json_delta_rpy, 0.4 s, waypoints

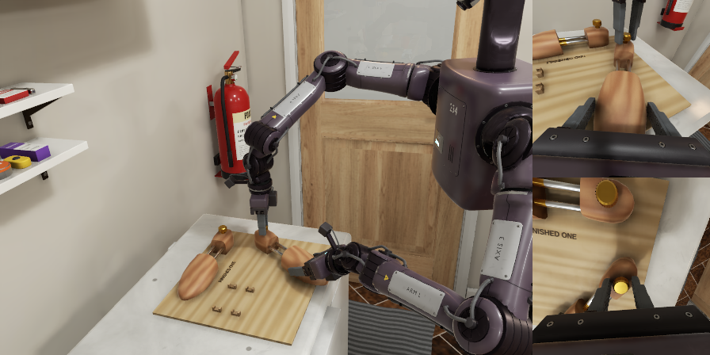R 566 -192 74, 0 0 -100, -10 -100 0, 33. L 451 -61 34, 57 -65 -50, -75 -66 0, 84. Base. Camera 483 934 752, 5 -91 -42, -100 -3 -7

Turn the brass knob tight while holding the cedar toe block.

{"right": {"position": {"x": -0.4, "y": 0.6, "z": 0.9}, "rotation": {"roll": 0.1, "pitch": 0.1, "yaw": 48.1}}, "left": {"position": {"x": -0.2, "y": -0.8, "z": -0.1}, "rotation": {"roll": 0.2, "pitch": 0.0, "yaw": 0.3}, "grip": 0.67}, "base": {"forward": -0.6, "left": 0.2, "turn_left": 0.0}}
